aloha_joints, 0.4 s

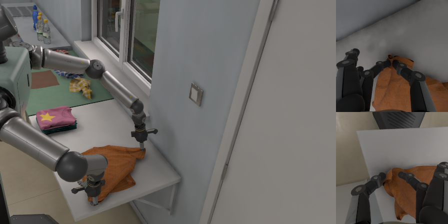R joints 79 35 -124 101 -42 -5 37, 406 -135 794, -10 24 -97, -39 88 26, 28, tips 0 -24 145, 23 100 132, 0 22 146, -23 102 130. L joints 80 13 -127 48 -49 7 -137, 682 215 810, 16 7 -98, -4 -100 -7, 0, tips 0 9 145, 23 -79 145, 0 -9 146, -23 -77 145. Torso joints 833. Base. Camera 467 -1229 2049, 19 81 -55, 98 -14 12
[1.394, 0.224, -2.214, 0.845, -0.848, 0.123, -2.393, 0.00, 0.000, 0.009, 0.145, 0.023, -0.079, 0.145, 0.000, -0.009, 0.146, -0.023, -0.077, 0.145, 1.372, 0.616, -2.167, 1.771, -0.728, -0.091, 0.654, 0.22, 0.000, -0.024, 0.145, 0.023, 0.100, 0.132, 0.000, 0.022, 0.146, -0.023, 0.102, 0.130, 0.833, 0.000, 0.000, 0.000]

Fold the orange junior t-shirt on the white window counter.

[1.394, 0.224, -2.214, 0.845, -0.848, 0.123, -2.393, 0.00, 0.000, -0.017, 0.129, 0.023, -0.079, 0.145, 0.000, 0.029, 0.121, -0.023, -0.077, 0.145, 1.369, 0.630, -2.166, 1.768, -0.715, -0.074, 0.636, 0.21, 0.000, -0.023, 0.145, 0.023, 0.103, 0.129, 0.000, 0.022, 0.146, -0.023, 0.102, 0.130, 0.833, 0.000, 0.000, -0.001]
